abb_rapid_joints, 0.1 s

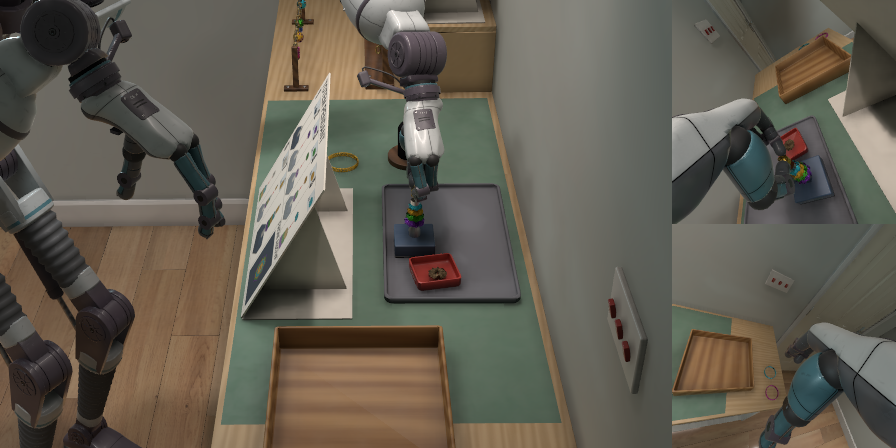R joints 103 58 -46 108 -113 97 -141, 729 -329 420, 0 0 -100, 100 0 0, 119, tips 21 -14 152, 30 130 154, 6 130 155. L joints 127 55 -116 94 107 -37 -20, 790 261 125, 0 0 -100, -66 75 0, 2, tips 24 -40 133, 27 -71 135, 9 -55 79. Torso joints 450. Base. Camera 1518 -1173 1150, -44 70 -56, 85 52 -2
T_ROB_R: MoveAbsJ [103.5,57.7,-46.0,108.0,-113.3,96.5,-141.0], vmax, fine, tool0;
T_ROB_R: g_MoveTo 119.0;
T_ROB_R: Set_thumb [21.3,-13.6,151.9];
T_ROB_R: Set_index [29.9,129.6,153.6];
T_ROB_R: Set_middle [5.8,130.3,154.5];
T_ROB_L: MoveAbsJ [126.9,54.9,-115.5,93.6,107.4,-37.3,-19.9], vmax, fine, tool0;
T_ROB_L: g_MoveTo 2.3;
T_ROB_L: Set_thumb [24.0,-40.3,133.4];
T_ROB_L: Set_index [27.1,-70.6,135.3];
T_ROB_L: Set_middle [9.0,-55.3,78.7];
Set_torso [449.9];
Set_base [0.0,0.0,0.0];

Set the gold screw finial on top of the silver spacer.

T_ROB_R: Set_thumb [21.2,-13.5,151.9];
T_ROB_L: MoveAbsJ [126.6,55.0,-115.5,93.6,107.3,-37.2,-20.0], vmax, fine, tool0;
T_ROB_L: g_MoveTo 0.4;
T_ROB_L: Set_thumb [24.2,-45.4,131.4];
T_ROB_L: Set_index [28.2,-65.3,132.4];
T_ROB_L: Set_middle [8.9,-55.3,78.6];
Set_base [-0.1,0.0,0.0];
